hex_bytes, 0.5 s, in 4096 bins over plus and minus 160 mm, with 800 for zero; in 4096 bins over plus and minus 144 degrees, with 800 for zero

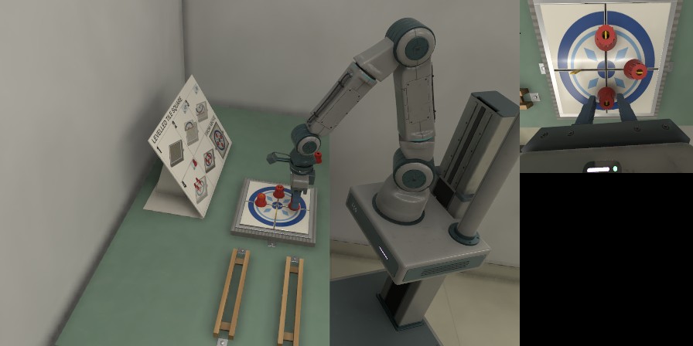R 172 851 947, 0 100 0, 6 0 100, 38. Base. Camera 915, 5 62 78, 100 -7 0

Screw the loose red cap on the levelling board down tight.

7FF8068017FE7FD996D0C800800800
